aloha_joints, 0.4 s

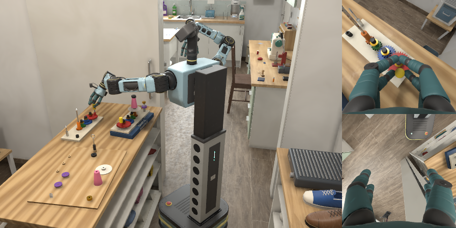R joints 138 67 -103 102 -65 116 129, 392 -331 396, 0 0 -100, 0 100 0, 112, tips 19 -66 131, 19 66 131, -19 66 131, -19 -66 131. L joints 81 41 -90 70 -131 91 15, 612 396 128, 19 58 -79, 96 -30 1, 0, tips 19 6 130, 19 -7 130, -19 -15 131, -19 19 131. Torso joints 754. Base. Camera -1185 1294 979, 67 -61 -43, -67 -74 -1
[1.414, 0.712, -1.570, 1.230, -2.293, 1.593, 0.263, 0.00, 0.019, 0.006, 0.130, 0.019, -0.007, 0.130, -0.019, -0.015, 0.131, -0.019, 0.019, 0.131, 2.401, 1.174, -1.801, 1.785, -1.128, 2.022, 2.247, 1.00, 0.019, -0.066, 0.131, 0.019, 0.066, 0.131, -0.019, 0.066, 0.131, -0.019, -0.066, 0.131, 0.754, 0.000, 0.000, 0.000]

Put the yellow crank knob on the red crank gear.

[1.382, 0.700, -1.580, 1.207, -2.304, 1.557, 0.279, 0.00, 0.019, 0.003, 0.129, 0.019, -0.004, 0.128, -0.019, -0.011, 0.129, -0.019, 0.014, 0.130, 2.401, 1.174, -1.801, 1.785, -1.128, 2.022, 2.247, 1.00, 0.019, -0.066, 0.131, 0.019, 0.066, 0.131, -0.019, 0.066, 0.131, -0.019, -0.066, 0.131, 0.754, 0.000, 0.000, 0.000]
